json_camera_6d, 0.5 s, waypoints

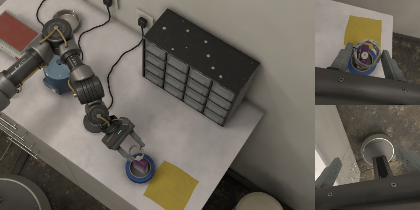R -342 440 1289, -3 41 91, -57 74 -36, 110. L -77 162 1561, 60 68 42, -58 73 -35, 56. Camera 1661, 3 -41 -91
{"right": {"position": [-0.342, 0.440, 1.289], "rotation": [0.821, 0.531, -0.210, -0.570, 0.740, -0.357], "gripper": 0.110}, "left": {"position": [-0.077, 0.162, 1.561], "rotation": [0.548, 0.033, -0.836, -0.584, 0.731, -0.354], "gripper": 0.056}}

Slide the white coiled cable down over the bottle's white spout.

{"right": {"position": [-0.343, 0.440, 1.289], "rotation": [0.821, 0.531, -0.210, -0.570, 0.741, -0.356], "gripper": 0.110}, "left": {"position": [-0.068, 0.184, 1.589], "rotation": [0.543, 0.033, -0.839, -0.583, 0.734, -0.348], "gripper": 0.047}}
